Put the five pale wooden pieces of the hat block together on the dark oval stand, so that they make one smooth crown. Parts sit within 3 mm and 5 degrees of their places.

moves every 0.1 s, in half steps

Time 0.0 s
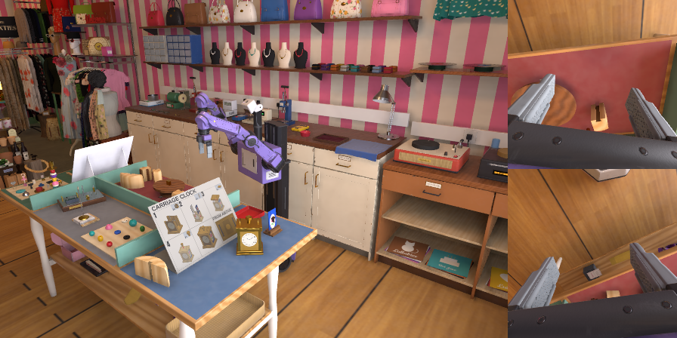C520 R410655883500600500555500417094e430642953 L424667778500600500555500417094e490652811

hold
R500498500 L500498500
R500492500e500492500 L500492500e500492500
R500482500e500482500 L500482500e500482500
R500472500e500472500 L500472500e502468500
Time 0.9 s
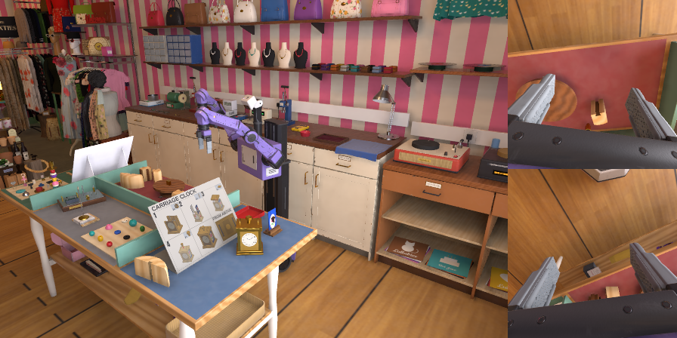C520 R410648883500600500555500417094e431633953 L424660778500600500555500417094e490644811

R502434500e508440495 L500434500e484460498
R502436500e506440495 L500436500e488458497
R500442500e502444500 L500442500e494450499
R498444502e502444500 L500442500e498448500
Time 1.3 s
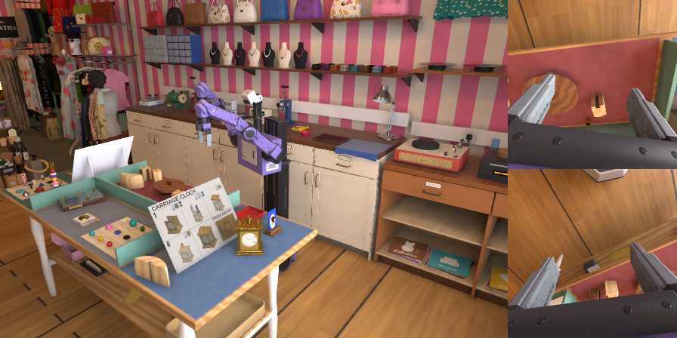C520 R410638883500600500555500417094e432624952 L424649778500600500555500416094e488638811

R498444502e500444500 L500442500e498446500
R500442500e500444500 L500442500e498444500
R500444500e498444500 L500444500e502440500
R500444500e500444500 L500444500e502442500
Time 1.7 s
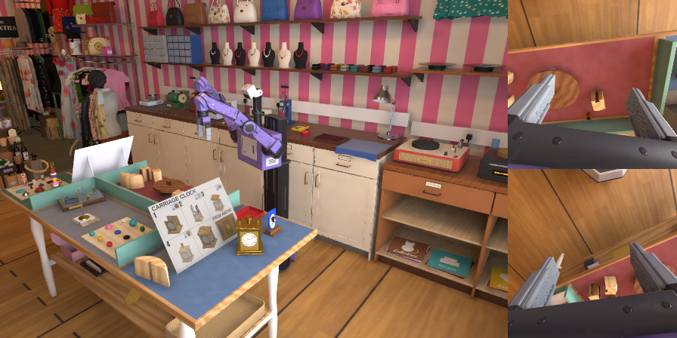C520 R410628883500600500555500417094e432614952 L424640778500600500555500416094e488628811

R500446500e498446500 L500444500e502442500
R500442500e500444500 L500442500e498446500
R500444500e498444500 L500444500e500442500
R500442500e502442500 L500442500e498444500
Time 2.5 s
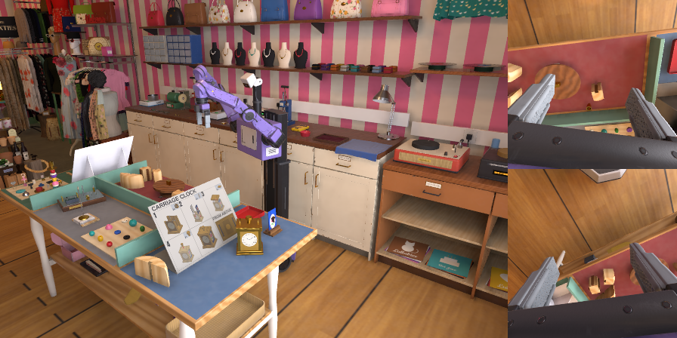C520 R410609883500600500555500417094e432596952 L424621778500600500555500417094e488610811

R500444500e500444500 L500442500e498446500
R500442500e500444500 L500442500e498444500
R500442500e500444500 L500442500e500444500
R500444500e498444500 L500444500e502440500
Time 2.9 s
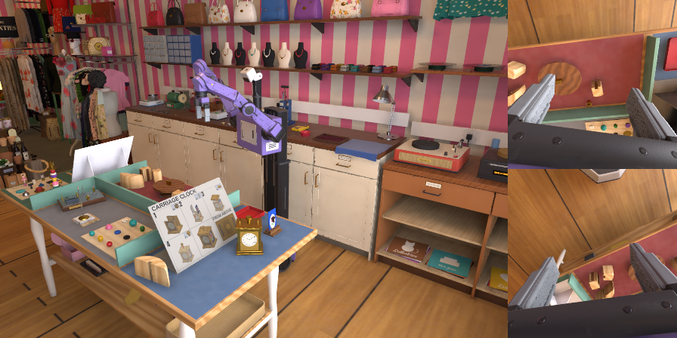C520 R410600883500600500555500417094e432587952 L424611778500600500555500417094e488601811

R500444500e500444502 L500444500e502440500
R500444500e500444502 L500444500e502440500
R500442500e500444500 L500442500e500444500
R500444500e500444500 L500442500e500442500
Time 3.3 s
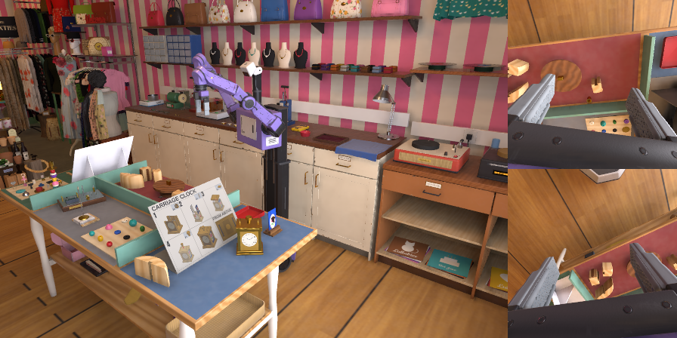C520 R410591883500600500555500417094e432577952 L424602778500600500555500416094e488591811

R500444500e500444500 L500442500e500444500
R500446500e498444502 L500446500e502440502
R502450502e494448505 L500450500e510432503
R502458502e491454507 L500460500e517430504
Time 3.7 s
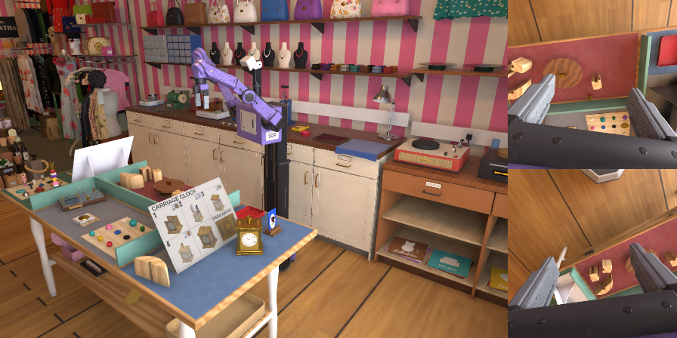C520 R410582883500600500555500417094e432568952 L424593778500600500555500417094e488582811

R502470502e490466505 L500470500e514446503
R500480500e496478502 L500480500e508468501
Le502488500
hold
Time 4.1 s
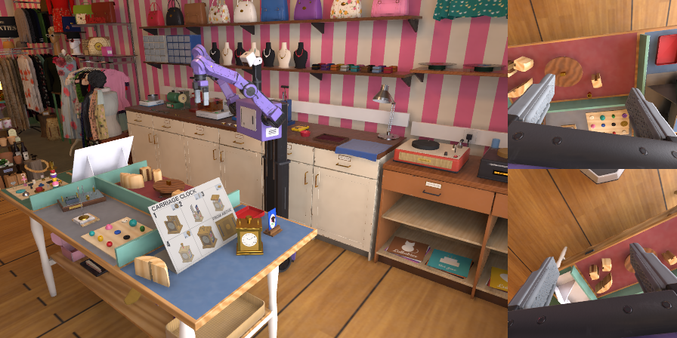C520 R410578883500600500555500417094e430564953 L424589778500600500555500416094e490575811

hold
hold
hold
hold
R496506502
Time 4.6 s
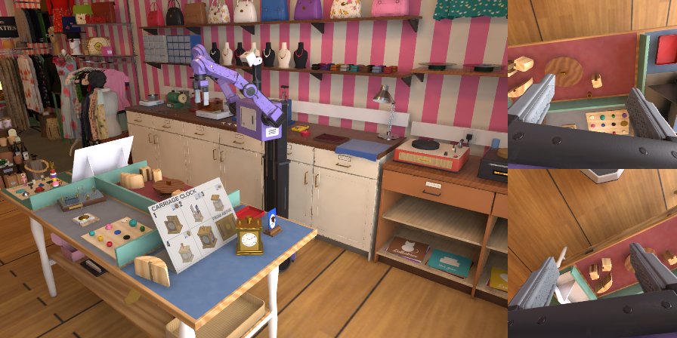C520 R410578883500600500555500417094e431564953 L424589778500600500555500417094e490575811

R482524506502498498500
R461552514504496496500e476520518
R436586522505492493500e463532528
R415622532505486493500e452544541
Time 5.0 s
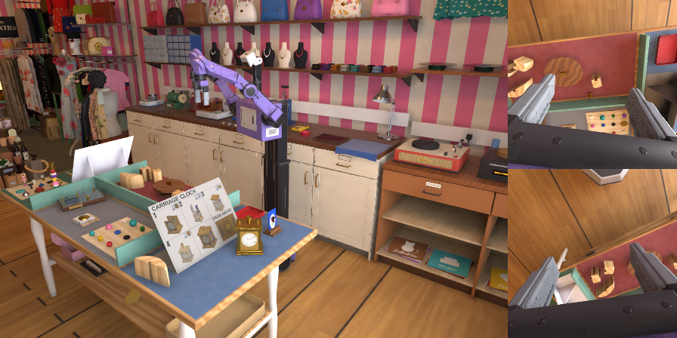C520 R403587885502600502557500418094e427566955 L425589778500600500555500417094e490575811

R405656539505478493500e441560552
R404684546506472495500e437572558
R412704547502464498500e440584564
R426714545500456500500e448590565
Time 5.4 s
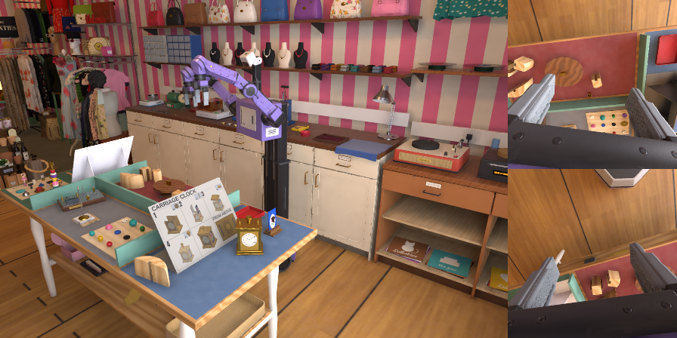C520 R388616892505600505570500428094e417577964 L424589778500600500555500416094e490574811

R446710541496448502500e458592564
R465696538494446505500e468588561
R483670530490448505500e479578556
R496636520490456505500e486564546
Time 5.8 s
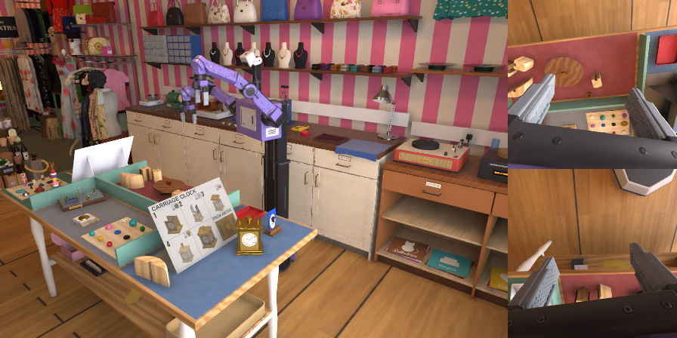C520 R382648898502600503587500452094e411591974 L424589778500600500555500417094e490575811

R503596512492466505500e493548533
R505554506494478503500e498528520 L502500500
R504524502e499514510
hold
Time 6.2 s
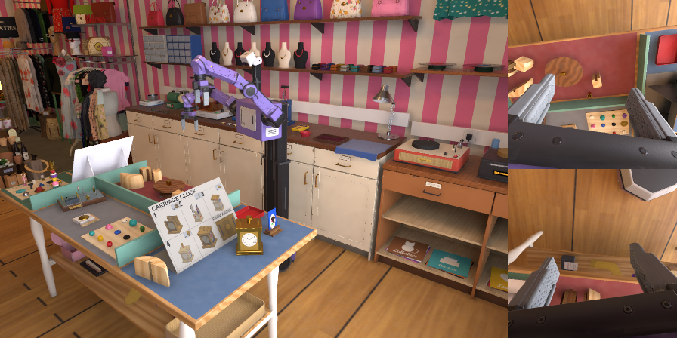C520 R383657899500600500593500463094e410598978 L424589778500600500555500416094e490575811

hold
hold
hold
B503500502
B512500509
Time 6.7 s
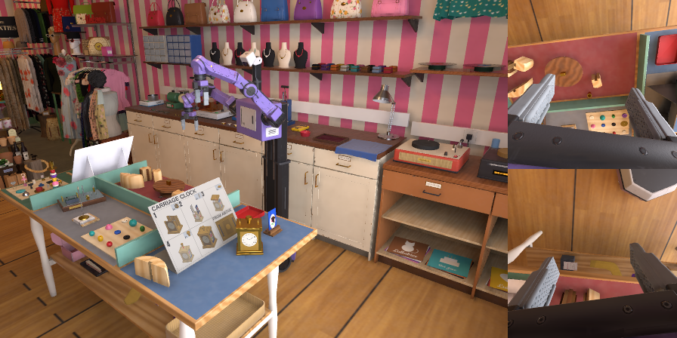C520 R383658899500600500593500463094e410598978 L424589778500600500555500417094e490574811

B526500520
L495504492 B541501531
R491504489 B553502539
R491504489502500500500 B561502544
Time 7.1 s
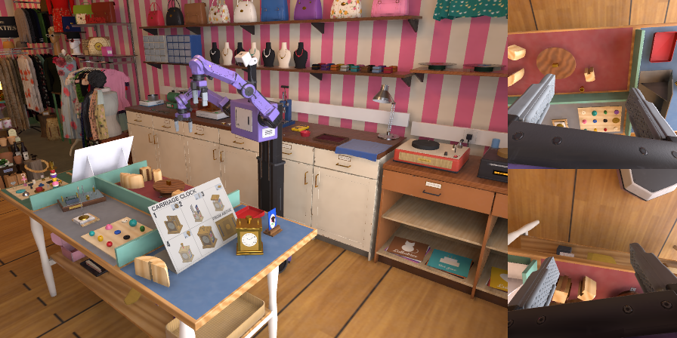C520 R374657885500600499595500469094e392598962 L423588768499600499560500420094e485574801

R497502492 B564503546
B563503546
B557502542
B547501532
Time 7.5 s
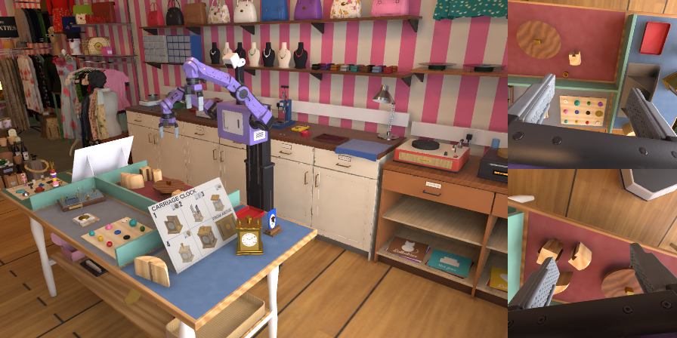C520 R356658850500600500598500481094e366597930 L420590740500600500570500429094e478574783

B535501525
B520501516
L505494510
R505496510
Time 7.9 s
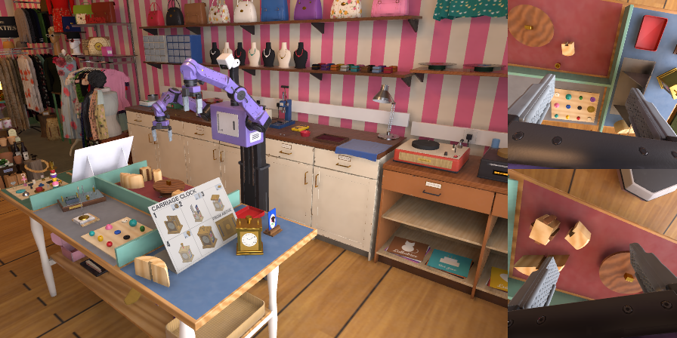C520 R349658833500600501599500488094e356597917 L419590726500600501574500433094e476574776

hold
hold
hold
hold
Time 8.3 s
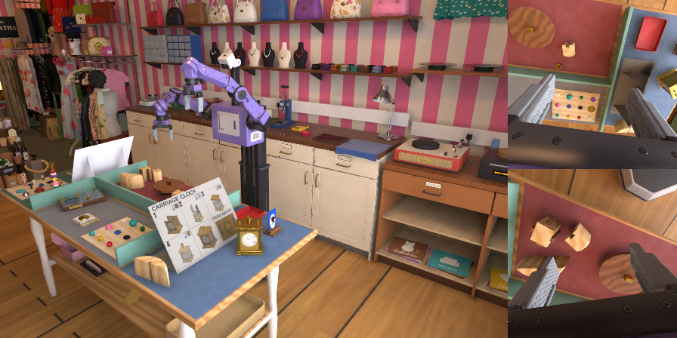C520 R349658835500600500599500487094e357598918 L420589728500600500574500433094e476574776

hold
hold
hold
hold
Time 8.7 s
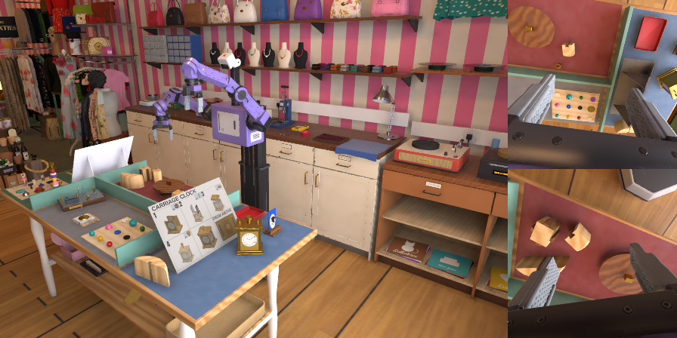C520 R350657835500600500599500487094e357598918 L420589728500600500574500433094e476574776

hold
hold
hold
R494508503500504500500
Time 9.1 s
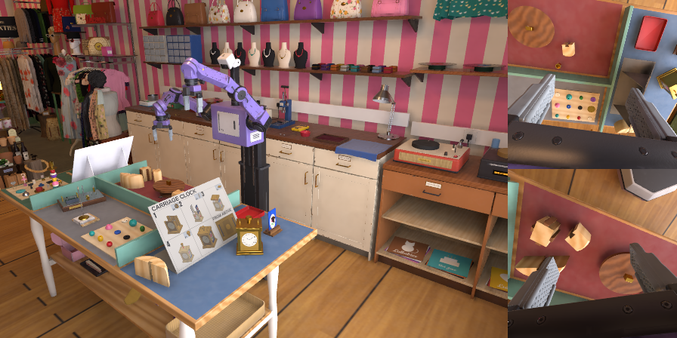C520 R349658834500600500599500487094e357598918 L420589728500600500574500433094e476574776

R484518504500508500500
R466538503500518500500
R450556503500526500496
R430580505500538500500
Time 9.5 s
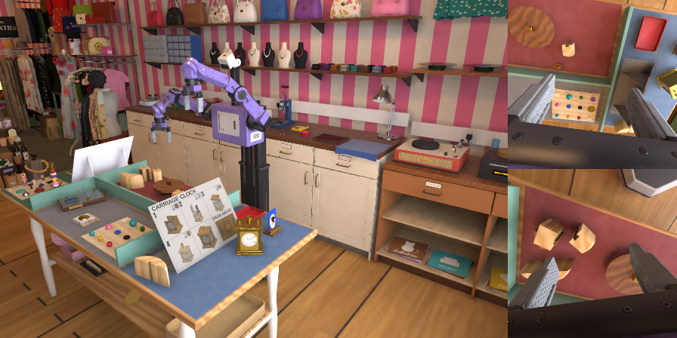C520 R345662835500600500598500480090e356599918 L420589728500600500574500433094e476574776

R418596508500546500500
R408608509500552502500e482534482
R403612511500554502496
R402614509498554502500
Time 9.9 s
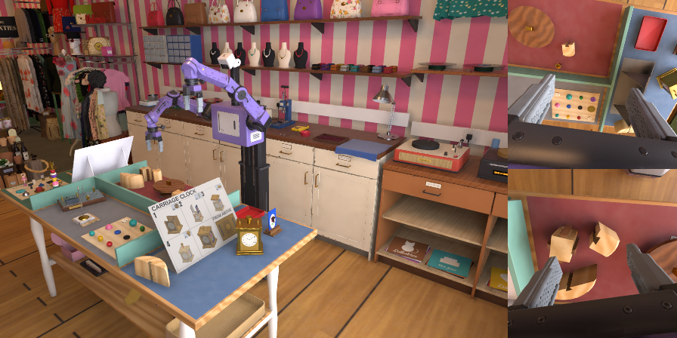C520 R332679836501600501589500454086e353604914 L420589728500600500574500433094e476574776

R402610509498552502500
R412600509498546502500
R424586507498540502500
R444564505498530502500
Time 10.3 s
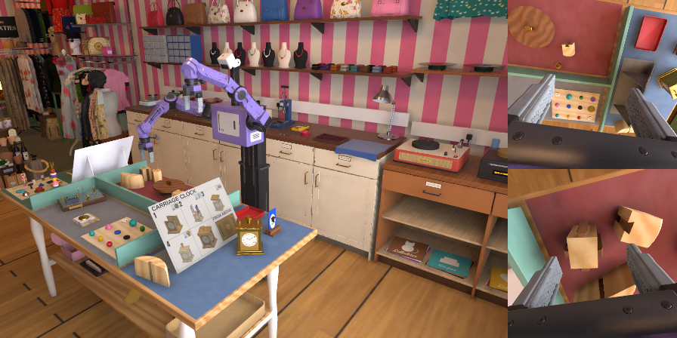C520 R317696838501600501573500432086e350608907 L420589728500600500574500433094e476574776

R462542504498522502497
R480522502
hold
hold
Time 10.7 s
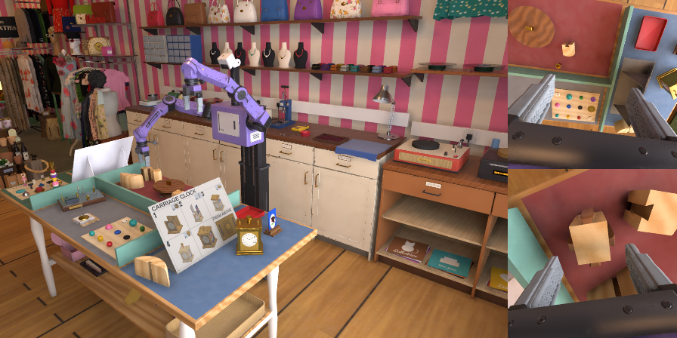C520 R312701838500600500567500425083e349610904 L420589728500600500574500433094e476574776

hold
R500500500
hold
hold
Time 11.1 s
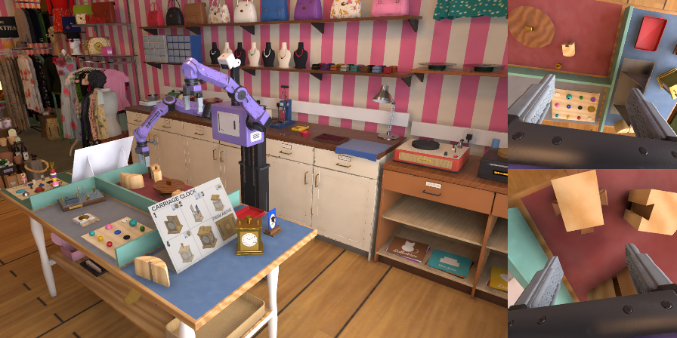C520 R312701838500600500567500425083e349610904 L420589728500600500574500433094e476574776

hold
R502486502
R507474505500500500506e504494518
R524458524e508494545
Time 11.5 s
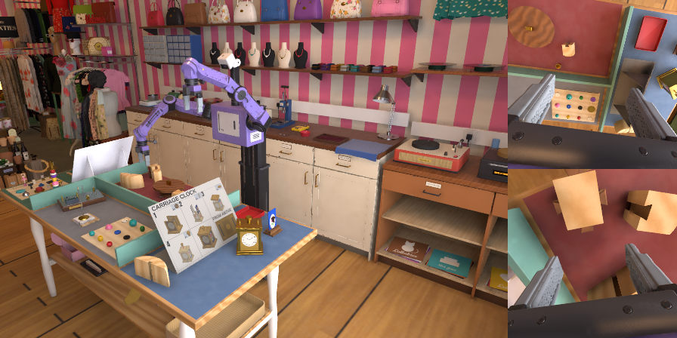C520 R312699839500600500566500425083e350610905 L420589728500600500574500433094e476574776

R544458544502498500511e515498575
R562482562
R565512566
R551534549500498498500
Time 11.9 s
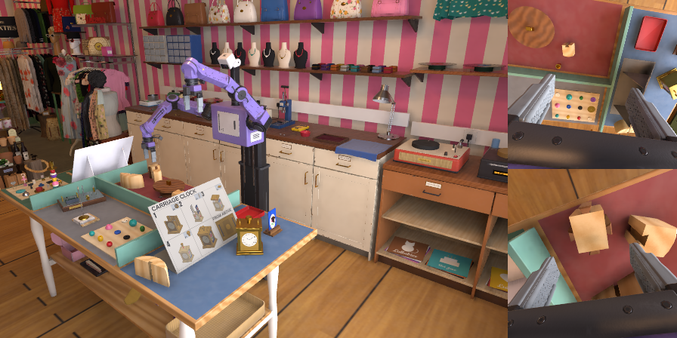C520 R320696847499600500567501426094e352610918 L420589728500600500574500433094e476574776

R529540527
R511528509
R504516502
hold
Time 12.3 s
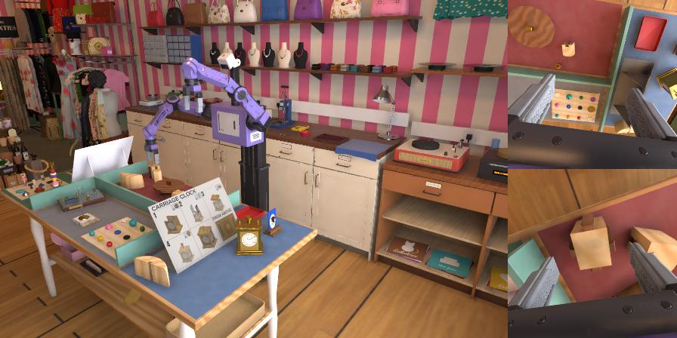C520 R324701850500600500568500426094e353613921 L420589728500600500574500433094e476574776

hold
hold
hold
hold
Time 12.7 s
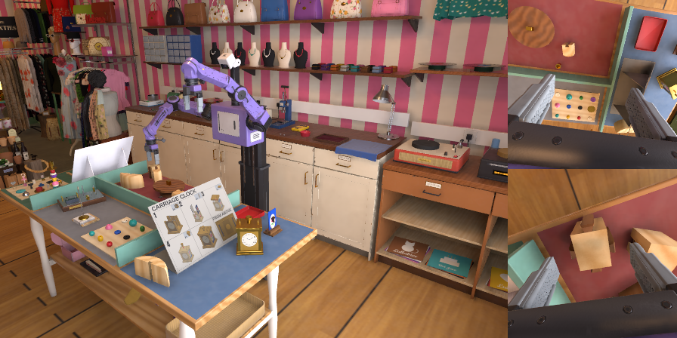C520 R324701850500600500568500426094e353613921 L420589728500600500574500433094e476574776

hold
R500508500
R500516500
R500532502
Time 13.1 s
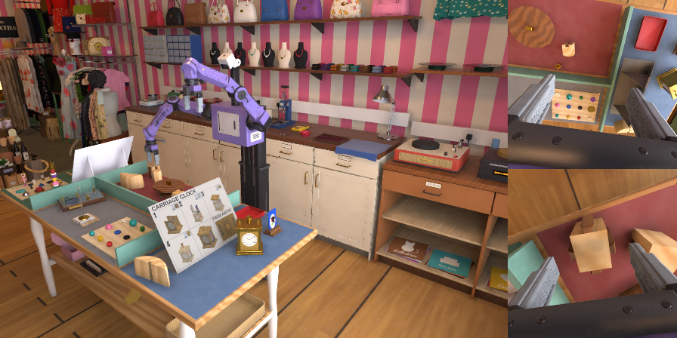C520 R324703850500600500568500426094e353613921 L420589728500600500574500433094e476574776

R498542500
R500548500
R500544500
R500536500
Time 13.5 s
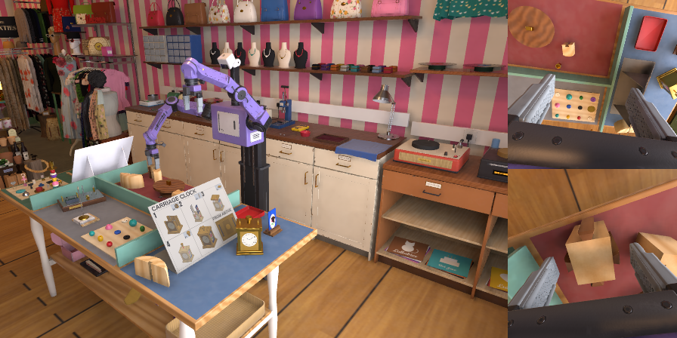C520 R324710850501600500568500426094e352614918 L420589728500600500574500433094e476574776

R500526502500500502500
R500516500
hold
hold
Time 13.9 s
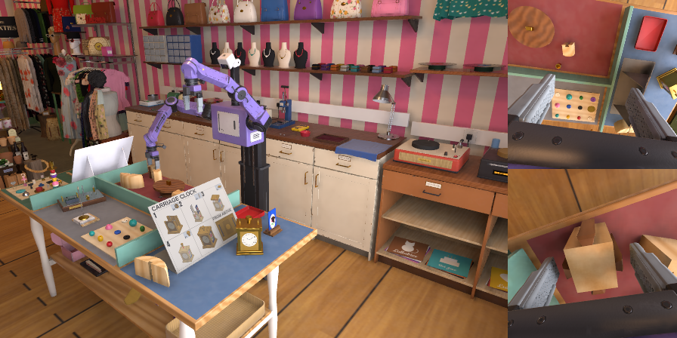C520 R324713850500600500568500426094e351614916 L420589728500600500574500433094e476574776

hold
R500498500500500500460
R500498500500500500460
R500500500500500500460
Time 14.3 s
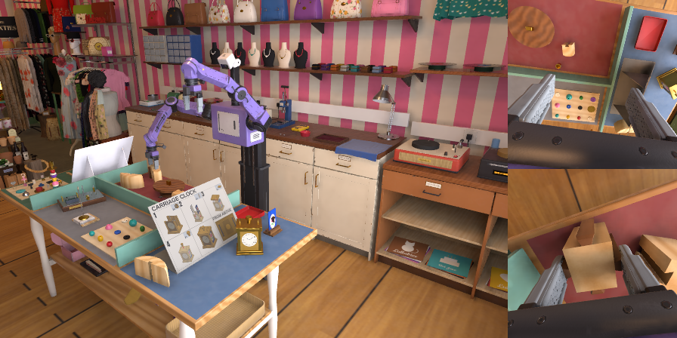C520 R324713850500600500568500426068e351614916 L420589728500600500574500433094e476574776

R500500500500500500490
R502500500500500500490
R502500500500500500490
hold
hold
R500500500
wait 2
R500488500e503504512
R500472500
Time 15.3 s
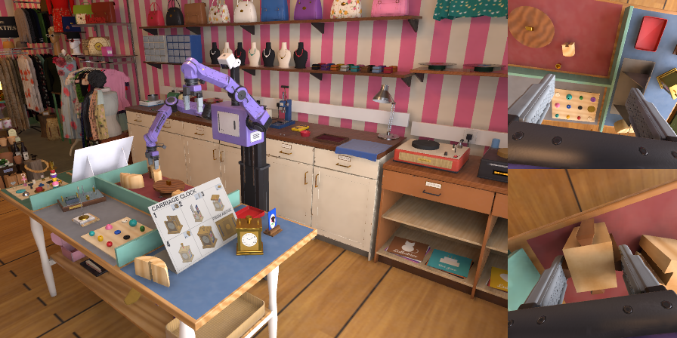C520 R324713850500600501568501426068e351614916 L420589728500600500574500433094e476574776

R500442500
R500412500
R502380500
R504358498500498500500e518482536
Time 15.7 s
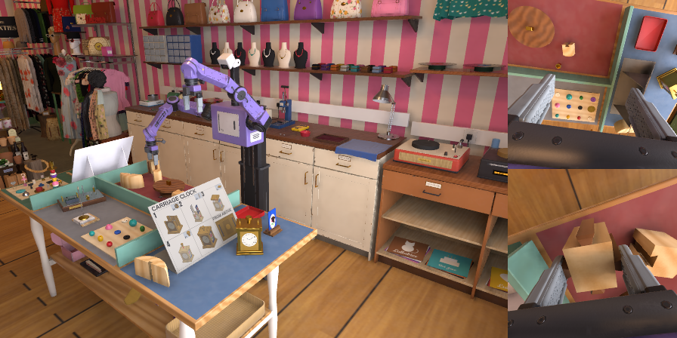C520 R324701850500600500568500426068e353613922 L420589728500600500574500433094e476575776

R509348485500490500500e514474521
R519352468500478500500e510460499
R538380434502456500500e500444460
R555412404502436500500e493438428
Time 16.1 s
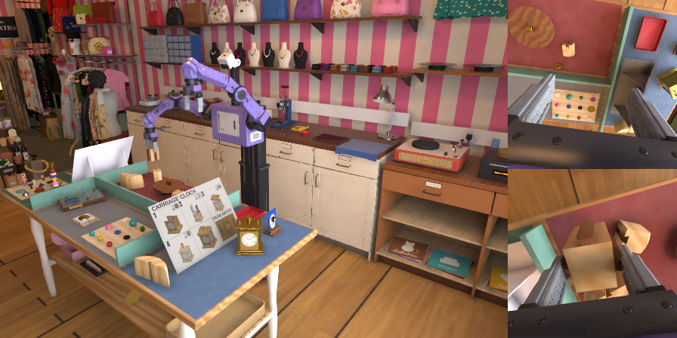C520 R326677846499600499575500433068e355607923 L420589728500600500574500433094e476574776

R571452379502420500500e486444399
R577482366500412498500e487456387
R579502362498408498500e488472379
R579508362498406498500e492486374
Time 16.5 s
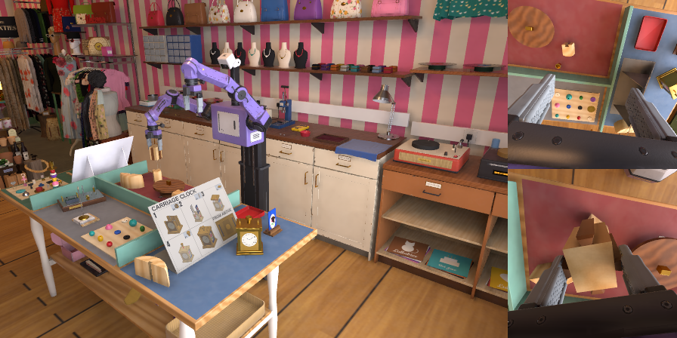C520 R336672828500600501595501468068e353599906 L420589728500600500574500433094e476574776

R579510362498406500500e498496372
R581510362498408500500e505506369
R583512361498408500500e513512368
R581512362498408500500e519522370
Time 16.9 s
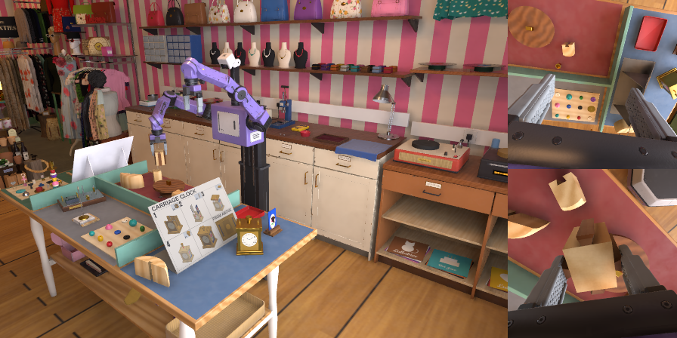C520 R348673806500600501598500519068e353599885 L420589728500600500574500433094e476574776

R579522364498408500500e526534371
R576536370498412500500
R562560394498428500500
R545574423498448500500
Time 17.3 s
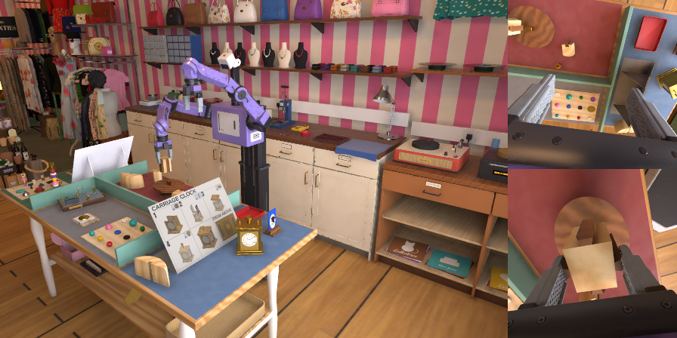C520 R362679782500600501573500568068e358605864 L420589728500600500574500433094e476574776

R526572455
R510556481498486500500
R503532494
R500516500498498500500
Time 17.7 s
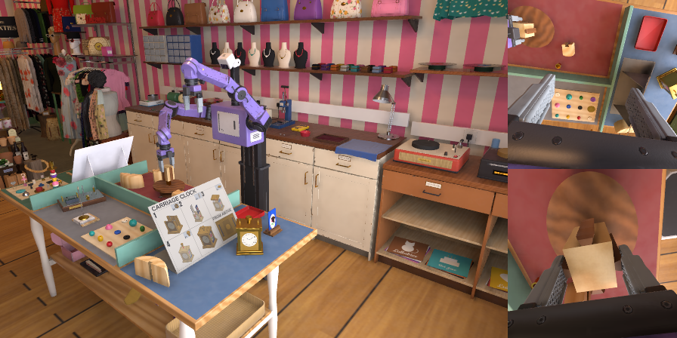C520 R365689777500600500564500577068e360611857 L420589728500600500574500433094e476574776

R500504500
hold
hold
hold
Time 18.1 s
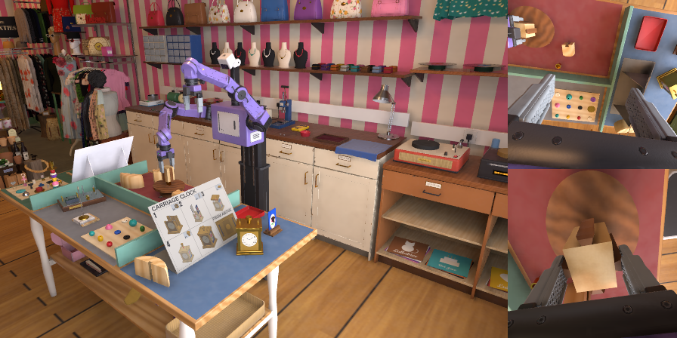C520 R365690777499600500564501577068e360611857 L420589728500600500574500433094e476574776

R500500502
R500504502
R500506502
R502510502
R502510500
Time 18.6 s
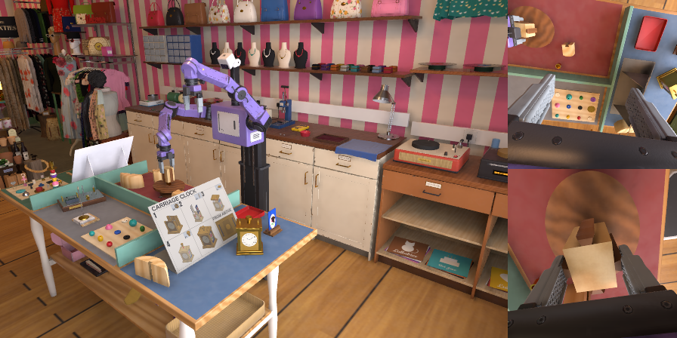C520 R365691777499600500564501577068e360611857 L420589728500600500574500433094e476574776

R502512500e498512500
R500510500
R500510500
R500508500
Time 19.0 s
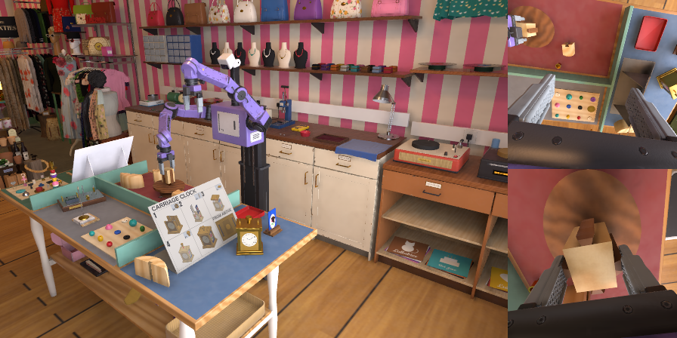C520 R365693777500600500564501577068e359613857 L420589728500600500574500433094e476575776

R500504500
hold
hold
R500510502
R500518502
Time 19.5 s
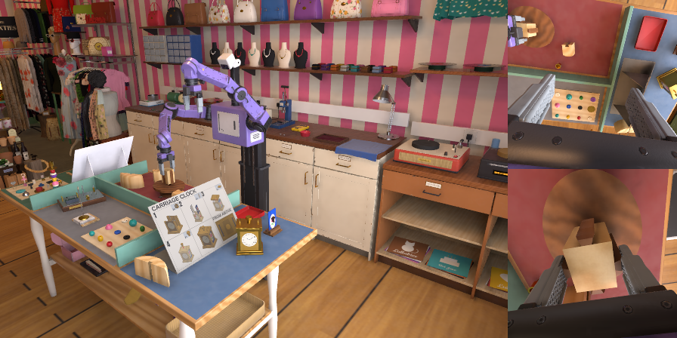C520 R365694777500600500564501577068e359614857 L420589728500600500574500433094e476575776

R500526502
R500524500
R500516500
R500508500500500500518
